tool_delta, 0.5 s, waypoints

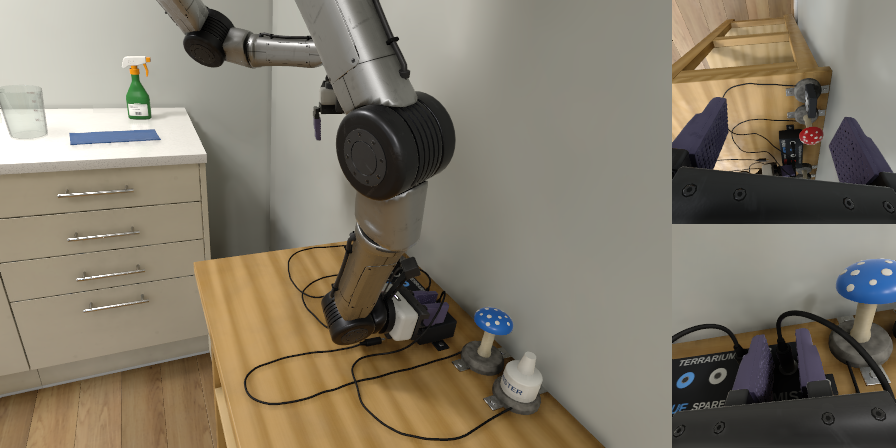R 213 473 632, 91 13 39, 39 0 -92, 24. L 32 284 1033, 7 100 -5, 99 -6 15, 94. Base. Camera 1375, 4 45 89, 100 -8 0

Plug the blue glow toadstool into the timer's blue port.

R513503449472501546500 L500500500 B500500500
